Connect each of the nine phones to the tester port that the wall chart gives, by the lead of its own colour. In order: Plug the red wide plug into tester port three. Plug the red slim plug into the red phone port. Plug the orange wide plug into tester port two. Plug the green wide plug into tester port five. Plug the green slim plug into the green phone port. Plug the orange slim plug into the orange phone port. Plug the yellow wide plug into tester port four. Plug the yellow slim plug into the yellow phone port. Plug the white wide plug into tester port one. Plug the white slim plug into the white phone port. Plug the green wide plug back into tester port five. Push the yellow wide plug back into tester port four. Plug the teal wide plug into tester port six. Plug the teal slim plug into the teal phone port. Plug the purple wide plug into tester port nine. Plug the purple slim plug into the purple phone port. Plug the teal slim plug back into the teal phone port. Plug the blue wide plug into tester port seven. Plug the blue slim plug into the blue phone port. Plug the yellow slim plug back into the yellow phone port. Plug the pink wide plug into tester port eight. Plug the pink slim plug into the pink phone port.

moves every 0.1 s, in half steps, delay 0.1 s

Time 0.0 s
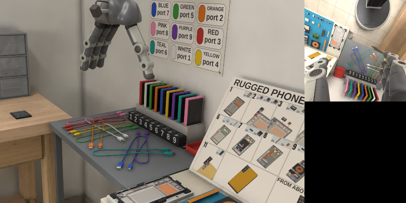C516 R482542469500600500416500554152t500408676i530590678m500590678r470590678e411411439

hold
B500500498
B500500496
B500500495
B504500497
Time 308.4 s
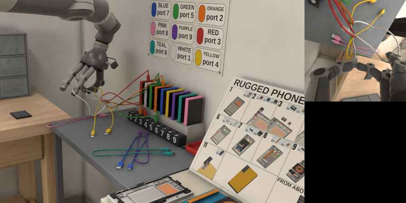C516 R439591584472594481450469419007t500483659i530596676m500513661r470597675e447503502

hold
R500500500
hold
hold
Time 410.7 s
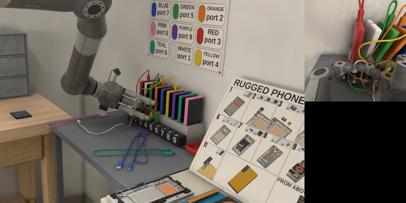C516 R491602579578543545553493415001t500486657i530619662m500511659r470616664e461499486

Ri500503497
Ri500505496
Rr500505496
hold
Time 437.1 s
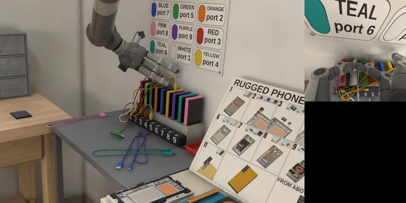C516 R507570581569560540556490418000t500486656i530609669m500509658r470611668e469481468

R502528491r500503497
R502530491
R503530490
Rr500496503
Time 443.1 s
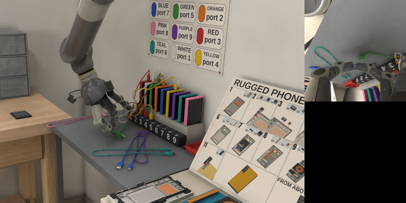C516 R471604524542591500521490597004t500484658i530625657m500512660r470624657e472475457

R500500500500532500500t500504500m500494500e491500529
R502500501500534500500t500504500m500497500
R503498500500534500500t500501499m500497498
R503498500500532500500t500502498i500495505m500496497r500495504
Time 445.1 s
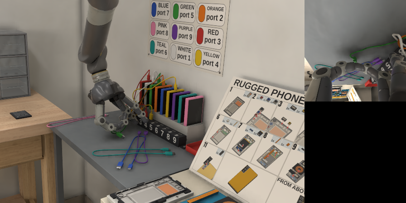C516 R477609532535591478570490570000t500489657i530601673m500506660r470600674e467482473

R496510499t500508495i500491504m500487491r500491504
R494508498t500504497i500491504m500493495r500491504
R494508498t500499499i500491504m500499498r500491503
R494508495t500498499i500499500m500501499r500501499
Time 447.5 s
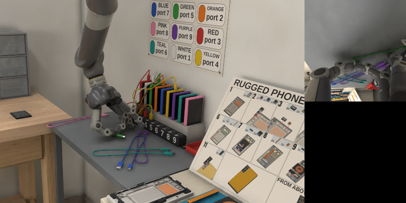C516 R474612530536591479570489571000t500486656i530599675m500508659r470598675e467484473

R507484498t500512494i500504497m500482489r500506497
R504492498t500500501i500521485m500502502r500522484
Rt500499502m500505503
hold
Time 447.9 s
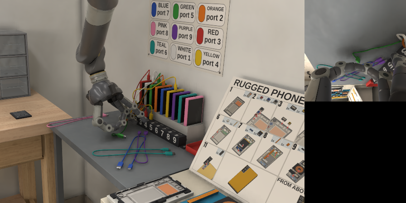C516 R476609530536591479570489571000t500488656i530610668m500506658r470610668e467481472

Rt500501501
Rt500502500m500500501
Rt500503497i500499501m500494495r500497503
Rt500508494i500495504m500485490r500494505
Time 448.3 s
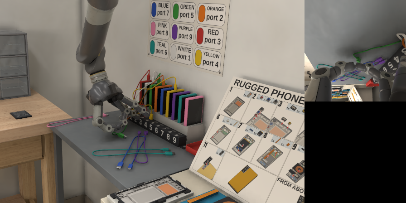C516 R476609530536591478570489571000t500487658i530624657m500510660r470624657e467481472

Rt500512492i500492507m500479486r500493506
Ri500492506m500481488r500492506
R500500500500498500500i500492506r500492506
R504502501501490498500t500510494i500492506m500484489r500492506
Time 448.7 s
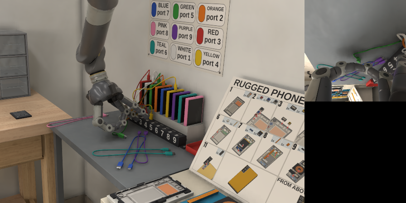C516 R476609530536591478570489571000t500489655i530618663m500506657r470618663e467481472

R509502502503484497500t500506496i500492505m500489493r500492505
R510502503503482497500t500502498i500492505m500495496r500492505
R510502503504482498500t500498500i500492505m500501500r500492505
R507506501503488500500t500496501i500492505m500504501r500492505
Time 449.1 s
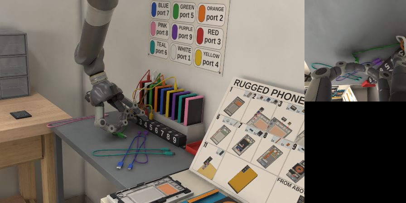C516 R477609530539591483562487577000t500489656i530607670m500506657r470608670e468481471

R503510500501496498500i500495502r500493504
R500512500i500502498m500501501r500500499
R497510500t500505497i500506496m500491495r500506497e504512495
R497508497t500511494i500504498m500482489r500505497e504510495
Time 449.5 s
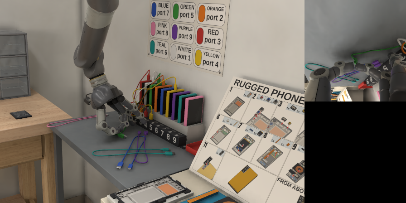C516 R478612531541590486558486580001t500485656i530601673m500510658r470600674e469482470

R497508495t500513493i500497502m500482488r500498501
R497510497t500508495i500492504m500488492r500492504
R497508497t500504498i500491504m500493496r500491504
Rt500499500i500491504m500499500r500491504
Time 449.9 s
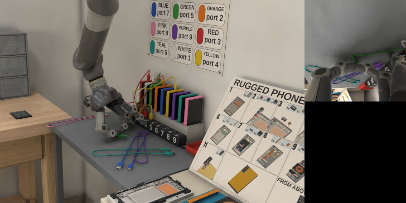C516 R477613530541590487558486580000t500488655i530601673m500505656r470601673e469484469

Rt500496502i500491504m500505503r500491504
Rt500496502i500498501m500505503r500498501
Ri500506497r500508497
Rt500503499i500512494m500496498r500514493
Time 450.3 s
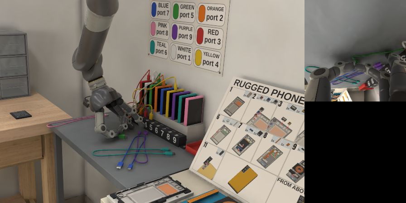C516 R477613530541590487558485580000t500485656i530594677m500509658r470592678e469484469

Rt500510495m500486492
Rt500514492i500503499m500481487r500502498
Rt500510494i500493504m500486491r500493503
Rt500505497m500492496r500491504
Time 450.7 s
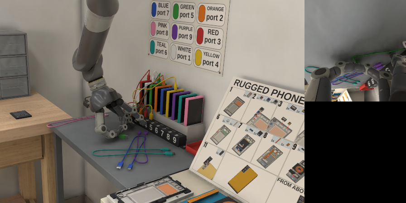C516 R477614530541590487558486580000t500488655i530605671m500506656r470604672e469484469

Rt500501499i500491504m500497499r500491504
R502500504501498498500t500497501i500491504m500503502r500491504
R505500507505498497500t500496502i500495502m500505503r500496502
R503500508505498497500t500497501i500504498r500506498
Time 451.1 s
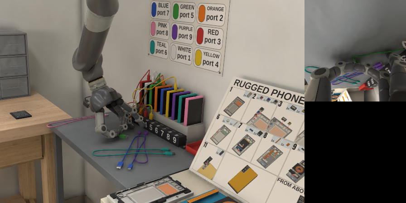C516 R478614530541590487558485580000t500487656i530595676m500506657r470593676e469484469

R505500507505498497500t500499500i500511494m500502501r500513494
R503500508507498495500t500506497i500513493m500491495r500514493
R503500508507498495500t500512493i500506497m500482488r500506497
R503500508t500513493i500498501m500482488r500498501
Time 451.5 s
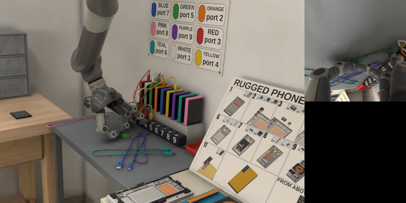C516 R479614532544589492556479580000t500485656i530602672m500508657r470602672e469484469

R503502505i500493504m500485490r500493504
R502502504t500511495i500493504m500484491r500493504
R502500501i500494503r500495503
Rt500511494r500496502
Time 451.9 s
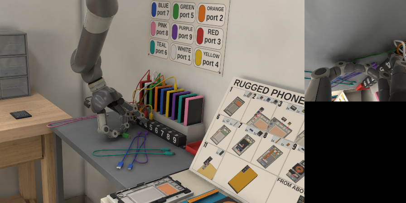C516 R479614533545589494555478580000t500488655i530599674m500505656r470599674e469484469

Rm500483490
Rt500511494
R500494500t500508496i500505498m500487493r500505497
R500486500t500501499i500516491m500499498r500517491
R498484499t500494501i500521487m500509502r500521488
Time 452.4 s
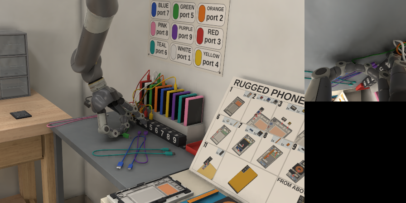C516 R479613533545589494555478580000t500488656i530597675m500505657r470596676e469484469

R498486499499500502500t500493502i500519488m500511503r500519488e502494491
R501486496495502506500i500515489
R502486494490502512500i500509492r500506495
R501486496490502512500r500505496
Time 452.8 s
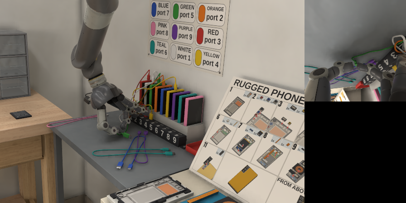C516 R479610533543590492556480580009t500483657i530620661m500515660r470618663e469482468

R500490497492502509500r500505496
R500494497495500506500r500504496
Rr500503497
Ri500501500r500503497
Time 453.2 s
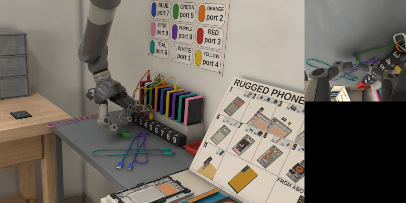C516 R479608532536592486558489581012t500481658i530624657m500517660r470622659e469481467

Rr500505496
hold
Rr500503497
hold
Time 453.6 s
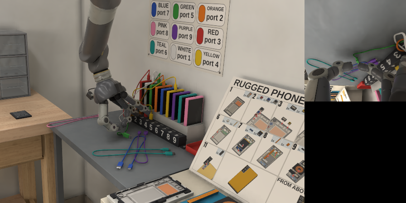C516 R479608532536592486558490581012t500481658i530625657m500517660r470624657e469481467

hold
R506502500507496501500t500501499m500499499r500499501
R511506499514492502500t500503499i500498502m500496498r500496504
R514508496518490500500t500501499i500499500m500498499r500499501
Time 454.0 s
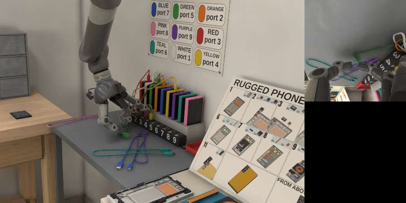C516 R480608532536592488557488582012t500481658i530625657m500517660r470625657e470481466

R515510497520488501500t500502499i500498502m500496499r500497502
R510508501517490502500t500500501i500502498m500501501r500501499
R506506500511494502500r500504496
R503510500r500505496e507512480
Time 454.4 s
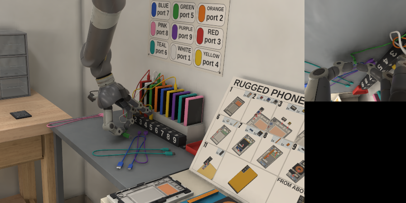C516 R483610532536593503550478583007t500483657i530621660m500513659r470619662e473482456

R503514500r500505496e505518491
R503516500501500498500
R501514498r500501499
Rr500501499
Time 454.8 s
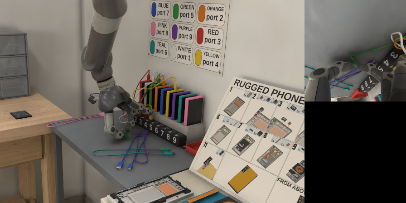C516 R483613532535593506550476583009t500482658i530622659m500515660r470624658e474485453

Rr500502498
hold
R500500500
Rt500505500m500496501r500502498
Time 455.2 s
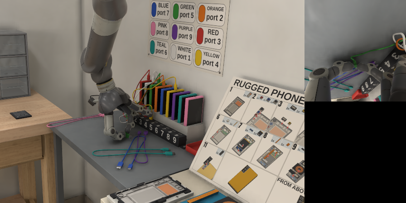C516 R483614532536593506549475583009t500482658i530622659m500515660r470623658e474486454

hold
Rt500505499i500502498m500495500r500502498
Rt500500499m500498499r500502498
Rt500502498i500500499m500495497r500500499
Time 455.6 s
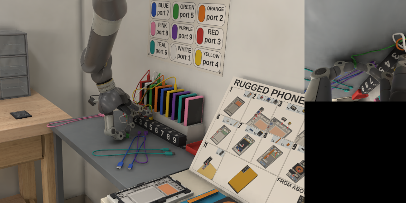C516 R483614532536593506549475583004t500486659i530622659m500513661r470622659e474486454

Rt500504497i500497503m500492495r500496503
Rt500505497i500493505m500492495r500493506
Rt500506497i500493505m500492496r500493505
Ri500492506r500495503
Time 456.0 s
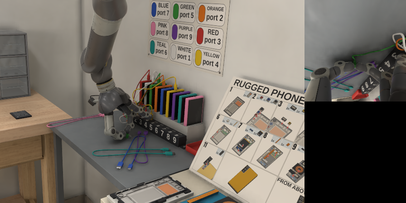C516 R483614532536593506549475583002t500486658i530617664m500511660r470615665e474486454

Ri500492505r500496503
R498498499i500492505m500492496r500493504
R494490498500506500500
R491480495499512502500i500494503r500496502
